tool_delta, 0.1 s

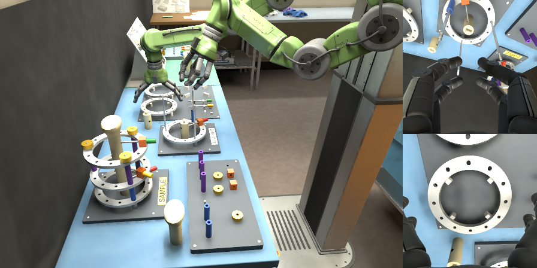R -184 525 1079, 0 100 8, 100 0 8, 126, tips 18 -95 132, 18 95 133, -18 94 134, -18 -96 133. L -40 353 860, -45 87 -22, 44 1 -90, 23, tips 18 19 146, 18 -20 147, -18 -19 146, -18 19 146. Base. Camera 564, 0 54 84, 100 0 0

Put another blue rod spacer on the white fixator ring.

R499500500500500500500t500501500i500500500m500501499r500500500 L483554510497500496501i500500500m500500500r500500500 B500500500
